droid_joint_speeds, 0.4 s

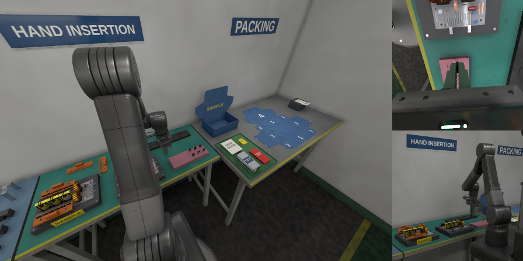R joints 16 33 98 0 49 -105, 458 -183 114, 0 0 -100, 100 -1 0, 4. Torso joints 447. Base. Camera -95 -46 701, 67 -41 -62, -52 -85 0

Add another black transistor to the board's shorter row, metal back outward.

[-0.55, -0.06, -0.02, 0.00, 0.07, 0.55, 1.00, 0.000, 0.000, 0.000, 0.000]
